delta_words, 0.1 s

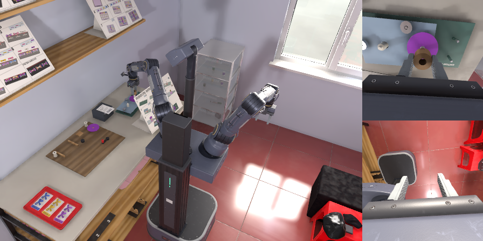R 553 1135 1389, 0 100 0, 89 0 -46, 62. L -323 1333 1939, 0 100 0, 39 0 92, 36. Base. Camera 1441, 3 64 77, 100 -4 0

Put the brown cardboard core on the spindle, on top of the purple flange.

L right 1 down 5 close 10 B500500500
